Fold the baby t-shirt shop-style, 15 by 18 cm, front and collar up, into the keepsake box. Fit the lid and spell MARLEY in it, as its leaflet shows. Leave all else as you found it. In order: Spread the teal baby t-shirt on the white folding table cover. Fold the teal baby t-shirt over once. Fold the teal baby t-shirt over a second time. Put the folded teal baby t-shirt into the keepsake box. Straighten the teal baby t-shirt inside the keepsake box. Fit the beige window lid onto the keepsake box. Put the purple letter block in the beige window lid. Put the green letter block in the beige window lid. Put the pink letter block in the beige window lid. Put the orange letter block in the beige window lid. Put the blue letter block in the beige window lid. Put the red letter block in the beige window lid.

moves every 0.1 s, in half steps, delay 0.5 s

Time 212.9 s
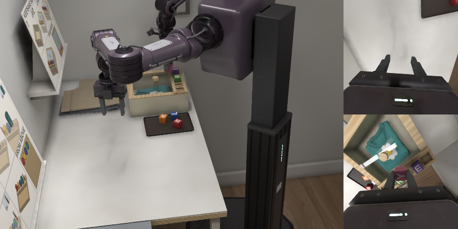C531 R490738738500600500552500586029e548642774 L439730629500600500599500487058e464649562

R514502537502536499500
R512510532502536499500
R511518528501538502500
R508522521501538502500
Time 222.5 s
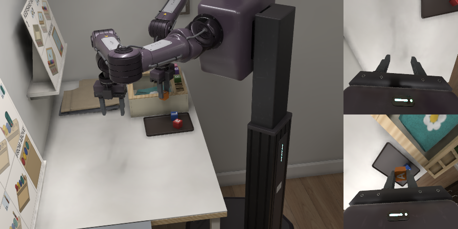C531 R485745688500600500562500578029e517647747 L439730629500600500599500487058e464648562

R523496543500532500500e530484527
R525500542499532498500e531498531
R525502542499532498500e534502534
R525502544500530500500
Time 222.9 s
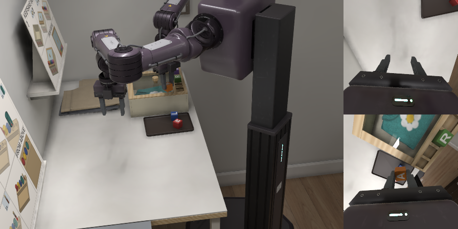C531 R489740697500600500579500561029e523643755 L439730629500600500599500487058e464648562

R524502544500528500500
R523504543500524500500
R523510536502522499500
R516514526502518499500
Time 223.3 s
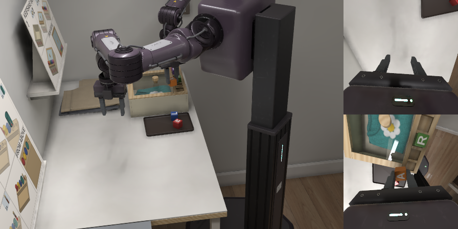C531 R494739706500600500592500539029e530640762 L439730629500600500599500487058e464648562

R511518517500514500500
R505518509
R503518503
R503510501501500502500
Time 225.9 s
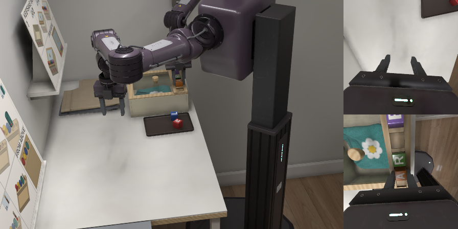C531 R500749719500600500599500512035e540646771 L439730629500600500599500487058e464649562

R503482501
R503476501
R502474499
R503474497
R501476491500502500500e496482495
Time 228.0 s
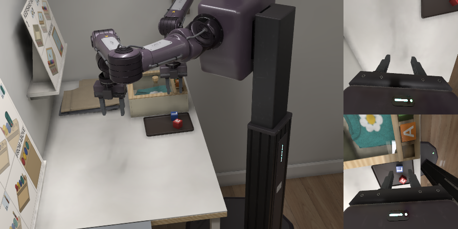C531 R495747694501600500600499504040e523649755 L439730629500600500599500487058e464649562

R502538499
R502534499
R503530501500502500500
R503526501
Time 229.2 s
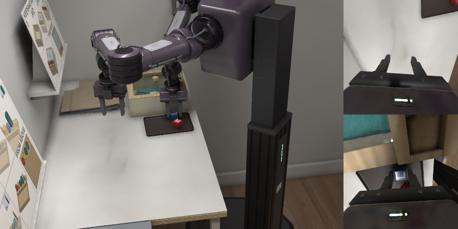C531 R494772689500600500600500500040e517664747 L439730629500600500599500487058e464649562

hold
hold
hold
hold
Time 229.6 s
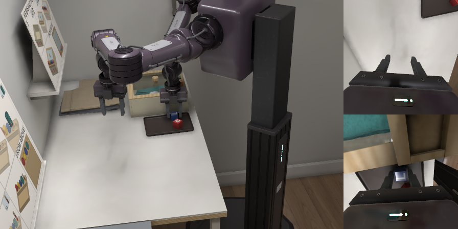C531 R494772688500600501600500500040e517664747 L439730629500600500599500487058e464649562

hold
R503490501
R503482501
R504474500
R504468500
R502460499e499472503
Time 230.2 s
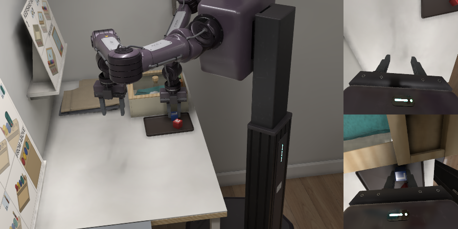C531 R494772689500600501600500500029e517664747 L439730629500600500599500487058e464649562

R501456502
R501450504
R502446506499498498500
R505444509
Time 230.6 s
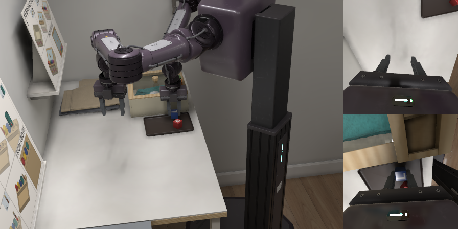C531 R494769689500600501600500500029e517662748 L439730629500600500599500487058e464649562

R505446513500498500500
R503454518
R504460522500498500500
R505464530500496500500
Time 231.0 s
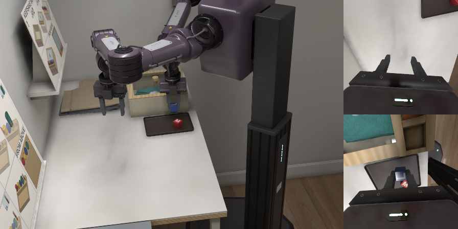C531 R494759689500600501600500500029e518656749 L439730629500600500599500487058e464648562

R506466538500496500500
R505468547500496500500e534460532
R506472554e535448525
R506478555500496500500e538458526
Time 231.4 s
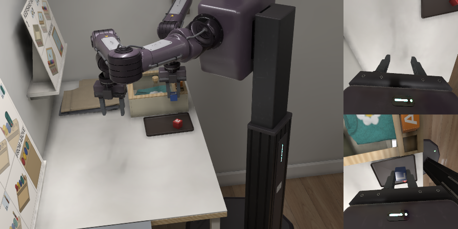C531 R494748692500600500600500502029e521650753 L439730629500600500599500487058e464648562

R508484555e539476530
R506492555500498500500
R506498555500496500500
R506498554
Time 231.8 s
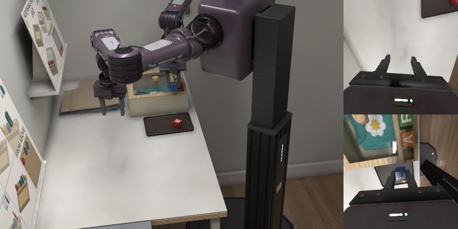C531 R495741700500600500600500505029e527643759 L439730629500600500599500487058e464649562

R508498555500498500500
R508500555502496499500
R506500555
R506500554501498502500
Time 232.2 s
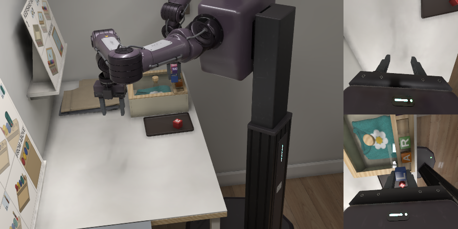C531 R496737712500600500600500507029e536637765 L439730629500600500599500487058e464649562

R505502552
R507510547500498500500
R506518538
R504524528
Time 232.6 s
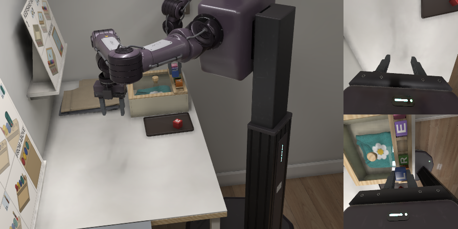C531 R497737724500600500600500510029e544636771 L439730629500600500599500487058e464649562

R502524516
R503522507
R503520503
R503512501
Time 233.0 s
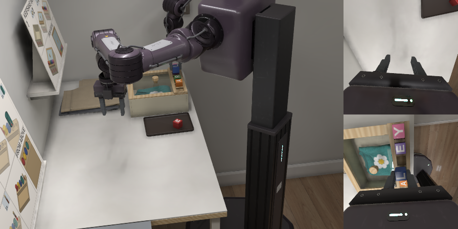C531 R498738735500600500599500511029e551637775 L439730629500600500599500487058e464649562

hold
hold
R504500499
R504502500
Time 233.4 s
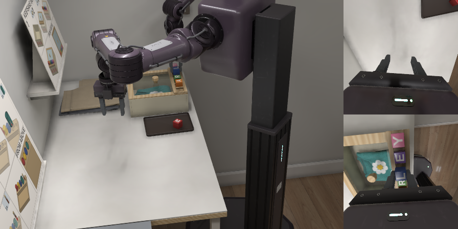C531 R498744739500600500599500511029e552640776 L439730629500600500599500487058e464649562

R503506501
R503508501
R502510499
R502512499
R503512501
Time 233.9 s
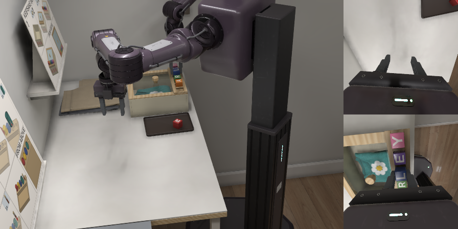C531 R498746739500600500599500511029e552641776 L439730629500600500599500487058e464649562

R503508501
hold
R504502499
hold
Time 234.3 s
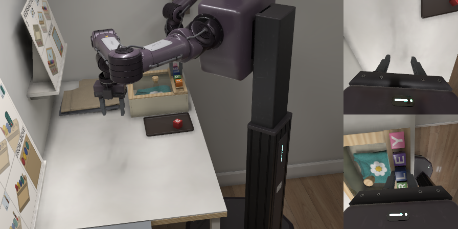C531 R498748739500600500599500511029e551642776 L439730629500600500599500487058e464649562

hold
R504502500500500500511
hold
hold
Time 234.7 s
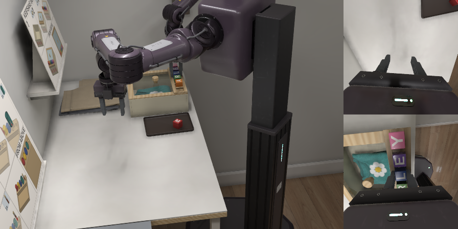C531 R498749739500600500599500511029e551643776 L439730629500600500599500487058e464649562

hold
hold
R502498499
hold
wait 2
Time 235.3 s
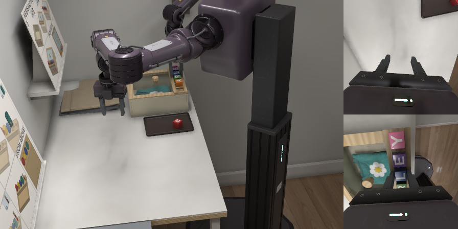C531 R498749739500600501599500511040e551643776 L439730629500600500599500487058e464649562

R503490501
R503478501
R503472501
R504472499
R504474494500496500500
R504476488500492500500
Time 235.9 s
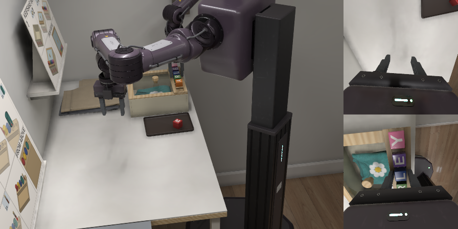C531 R498749739500600501599500511040e550643776 L439730629500600500599500487058e464649562

R502478471500490500500
R502482454500488500500
R501488448500486500500
R501494446498486501500
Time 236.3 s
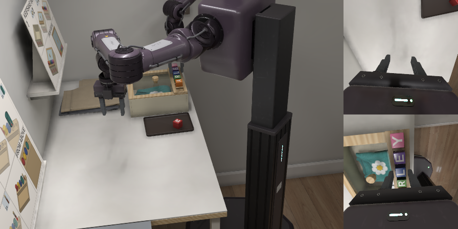C531 R498744739500600501599500512040e552641776 L439730629500600500599500487058e464649562

R503500441498484501500
R503502437500480500500e456496474
R503502435500480500500e451496467
R502500433500480500500
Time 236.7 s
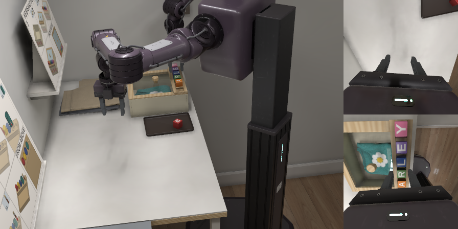C531 R498739732500600501598500520040e550638774 L439730629500600500599500487058e464649562

R502502433500480500500
R503502435500478500500
R503504435500478500500
R503504435498480501500
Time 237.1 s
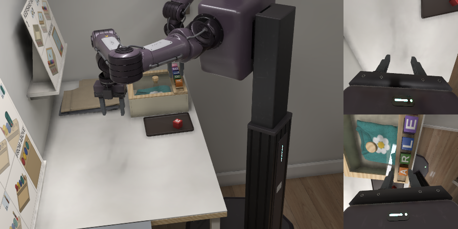C531 R498739718500600500594500533040e542638770 L439730629500600500599500487058e464649562

R502504439498480501500
R504506443500480500500
R503506445500480500500
R502508450500478500500e469500454
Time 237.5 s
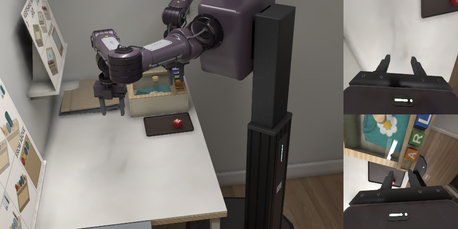C531 R497740704500600501588499548040e531638762 L439730629500600500599500487058e464649562

R504516454500478500500
R502524456498482501500
R503538458498484501500
R501550463501484502500
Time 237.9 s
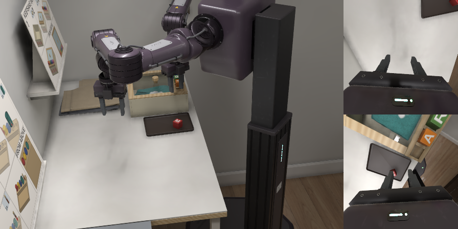C531 R497742690500600500580499560040e522640753 L439730629500600500599500487058e464648562

R503556469500486500500
R503554480498488501500
R502548489499490503500
R502544495501492502500e493538488
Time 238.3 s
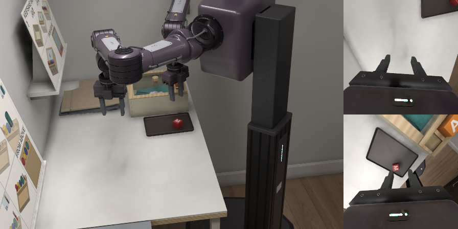C531 R497746680500600500570500572040e516642744 L439730629500600500599500487058e464649562

R503540497500494500500e499546498
R504536499e501540502
R503532501e502536499
R503528501e503530501
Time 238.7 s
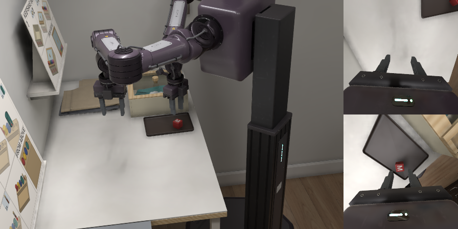C531 R497758674500600500562500579040e511649736 L439730629500600500599500487058e464649562

R503524501e504530499
R504520500e504530500
R503510501
hold
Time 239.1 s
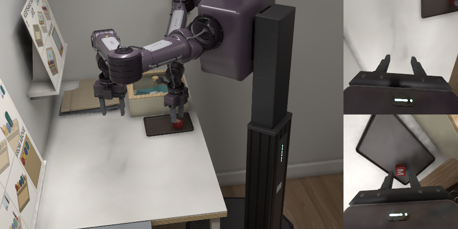C531 R497767673500600500559500581040e510658734 L439730629500600500599500487058e464649562

R502498499
R502498499500500500460
hold
hold
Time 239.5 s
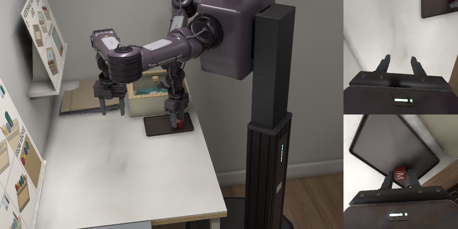C531 R497772673500600500559500581040e511664735 L439730629500600500599500487058e464648562

hold
hold
hold
hold
hold
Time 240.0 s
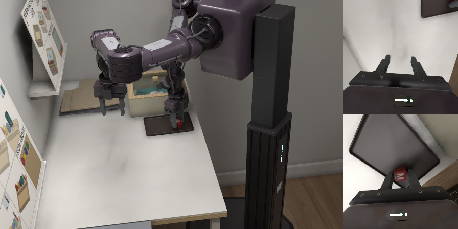C531 R497772673500600500559500581034e511665735 L439730629500600500599500487058e464648562

R504494500
R504488500
R503484501500494500500
R500482500500486500500
R502478499500478500500
R504476500500472500500
R503472501500468500500
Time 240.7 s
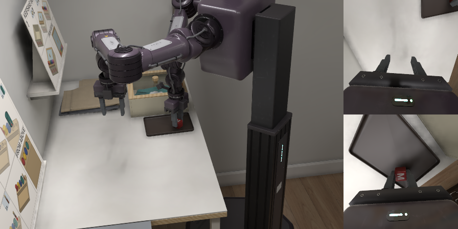C531 R497772673500600500559500581029e511665735 L439730629500600500599500487058e464648562

R502470499500466500500
R502466499500464500500
R503466501500462500500
R503464503500464500500
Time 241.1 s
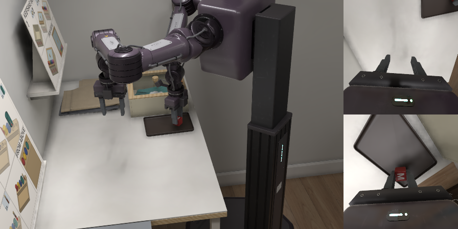C531 R497768673500600500551500586029e511662735 L439730629500600500599500487058e464648562

R502462506500464500500
R503462507500464500500
R504466509500464500500
R505468509500464500500
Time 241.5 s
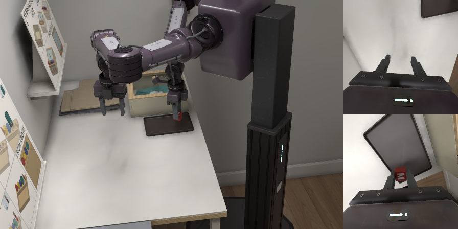C531 R497762673500600500527500596029e511655735 L439730629500600500599500487058e464648562

R504470511498464501500
R503472514500462500500e509464507
R504476516500462500500
R505478519500464500500
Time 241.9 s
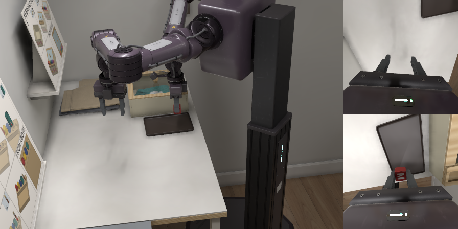C531 R497754674500600500499500600029e511648736 L439730629500600500599500487058e464648562

R506480526500464500500
R506480532500464500500
R507482534500464500500
R507486536500464500500
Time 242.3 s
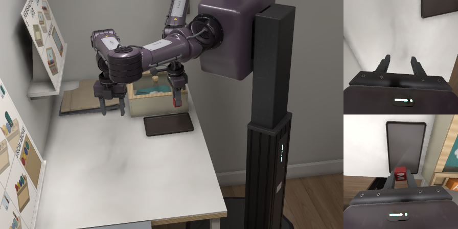C531 R497747676500600500471500596029e513641738 L439730629500600500599500487058e464648562

R507490536500464500500
R507494534500464500500
R506498532500464500500
R507500534500464500500
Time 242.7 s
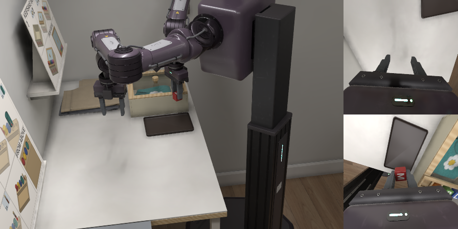C531 R498743682500600500446500584029e517635742 L439730629500600500599500487058e464648562

R505500535500464500500
R507500534500464500500e518482512
R507500534500464500500e518482512
R507500534501462502500e518484512
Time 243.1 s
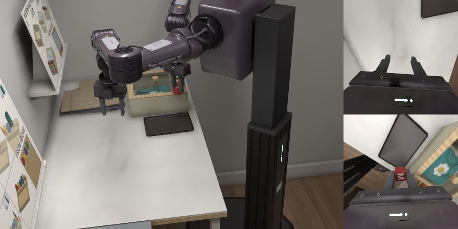C531 R499741689500600500425500566029e521630747 L439730629500600500599500487058e464648562

R507500534500462500500
R507500534500464500500
R506502532500464500500
R504504528500466500500
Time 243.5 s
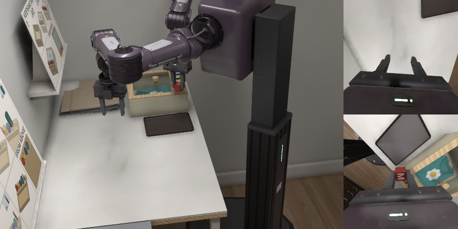C531 R500741697501600500410500543029e525627751 L439730629500600500599500487058e464649562

R504504522500472500500
R505508513500478500500
R504512505500482500500
R503514501500490500500
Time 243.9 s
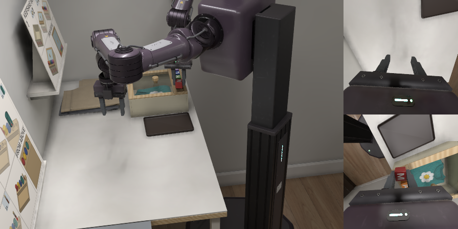C531 R501741704500600500401500516029e530624754 L439730629500600500599500487058e464648562

R503512501
R503508501
hold
hold
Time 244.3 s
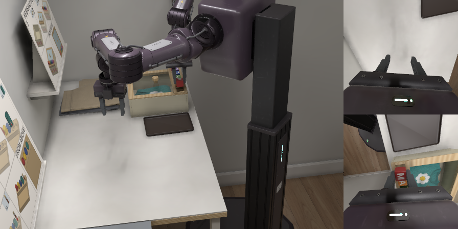C531 R501743709500600500400500494029e532623755 L439730629500600500599500487058e464649562

hold
R502500499
R502502499
R504506499
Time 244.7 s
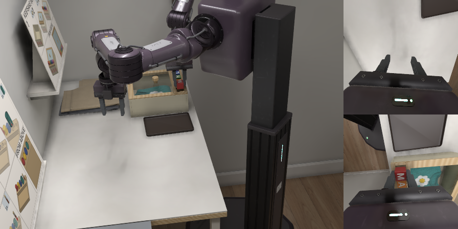C531 R501745709501600500401501489029e530624755 L439730629500600500599500487058e464649562

R504508500
R503512501
R503512501
R503510501
R502508499
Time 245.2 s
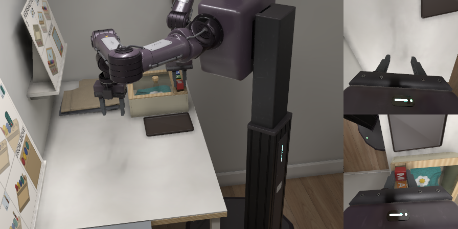C531 R501746709501600500401501489029e530625755 L439730629500600500599500487058e464649562

hold
hold
hold
R503502501500498500511
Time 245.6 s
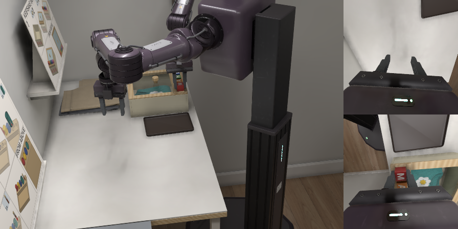C531 R501748709501600500401501489029e529627755 L439730629500600500599500487058e464649562

hold
hold
hold
hold
hold
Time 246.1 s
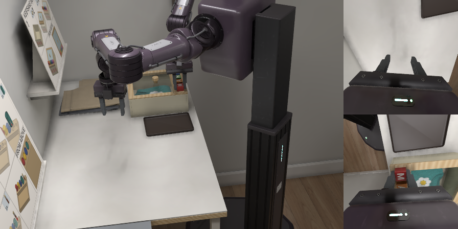C531 R501749709500600500401500489029e528627755 L439730629500600500599500487058e464649562

hold
R504498499
hold
hold
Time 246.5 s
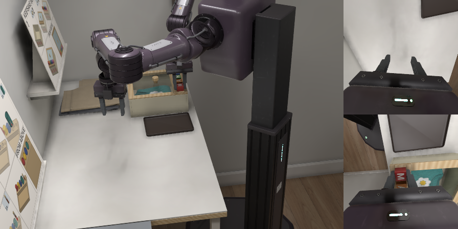C531 R501749709500600500401500488035e528627755 L439730629500600500599500487058e464648562

hold
R503490501
R503480501
R503472501
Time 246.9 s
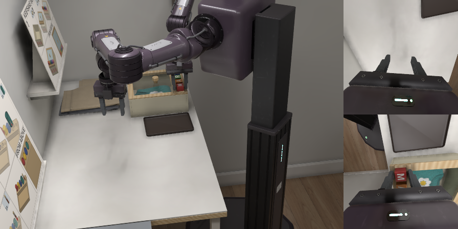C531 R501750709501600500401501488040e528627754 L439730629500600500599500487058e464649562

R503468501501500502505
R505464502
R507458506498502501512
R509454518500504500500e534468510
R515454528500508500505e544464513
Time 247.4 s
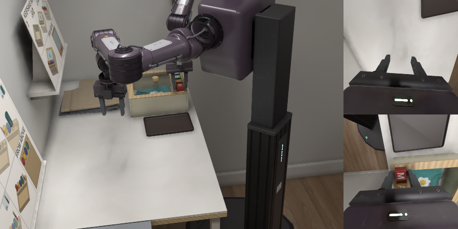C531 R501748709501600500401501488040e529626755 L439730629500600500599500487058e464649562

R517462532500512500500e544476519
R516472537500514500503e543486522
R517478538499516498500
R516480541500520500503
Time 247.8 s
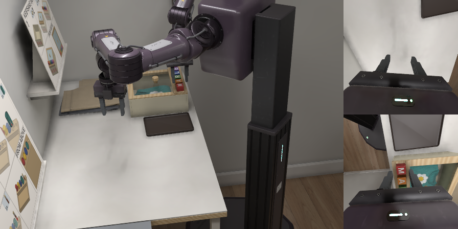C531 R502740709500600500401500489052e534621756 L439730629500600500599500487058e464649562

R517482543500522500500e545508532
R518482547500520500500e549520539
R519486550500520500500e550528541
R518488553500522500505e551530538
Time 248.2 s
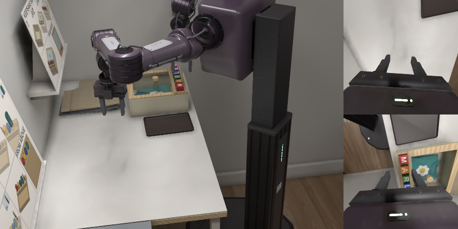C531 R505731716500600500400500497060e544615760 L439730629500600500599500487058e464649562

R516490552500522500500e549532533
R516492547502520499500e543534528
R515494544502518499500
R513496540500516500500
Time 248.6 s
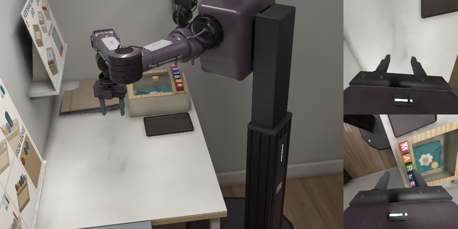C531 R508727726500600500401500512063e555616767 L439730629500600500599500487058e464649562

R510498532500512500500
R509500524500508500503
R505500513
R504498505500502500500
